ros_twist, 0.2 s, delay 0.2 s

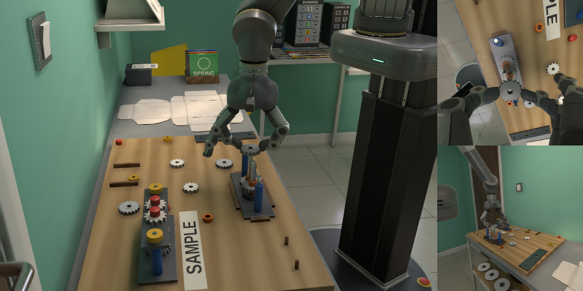R 509 50 137, 0 0 -100, 75 -66 0, 37, tips 0 -31 159, 30 95 176, 0 29 161, -30 95 176. Base. Camera 1016 761 555, -46 -78 -43, -86 51 0

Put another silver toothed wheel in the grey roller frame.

twist: {linear: {x: -0.003, y: -0.002, z: -0.033}, angular: {x: 0.00, y: 0.00, z: 0.02}}
gripper: {position: 0.023}
thumb: {thumb_x: 0.000, thumb_y: 0.000, thumb_z: 0.000}
index: {index_x: 0.000, index_y: 0.000, index_z: 0.000}
middle: {middle_x: 0.000, middle_y: 0.000, middle_z: 0.000}
ring: {ring_x: 0.000, ring_y: 0.000, ring_z: 0.000}
cmd_vel: {linear: {x: 0.000, y: 0.000}, angular: {z: 0.00}}
